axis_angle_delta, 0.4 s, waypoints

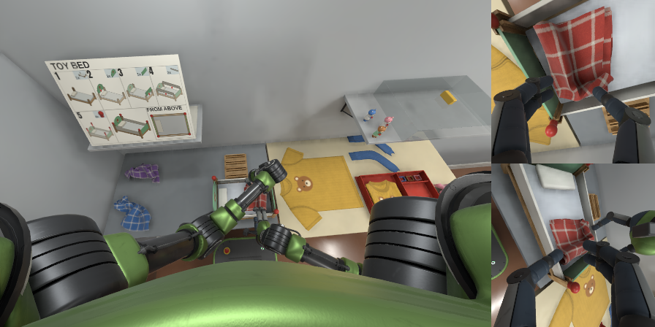R 263 -64 168, 75 15 -65, 67 -17 73, 30, tips 0 -24 146, 12 23 146, -12 23 147. L 407 -86 126, -4 -7 -100, 40 91 -8, 59, tips 0 39 145, 12 -37 146, -12 -37 147. Base. Camera 96 -5 976, 47 -3 -88, -6 -100 0

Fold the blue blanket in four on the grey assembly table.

right position: 0.0 0.0 0.0; gripper: 3.0; thumb: 0.0 -0.1 0.0; index: 0.0 0.0 0.0; middle: 0.0 0.0 0.0
left position: -0.6 1.0 0.8; rotation: 0.01 -0.02 -1.00 26.7; gripper: 5.9; thumb: 0.0 0.0 0.0; index: 0.0 -0.1 0.0; middle: 0.0 0.0 0.0
base: 0.0 0.0 0.0
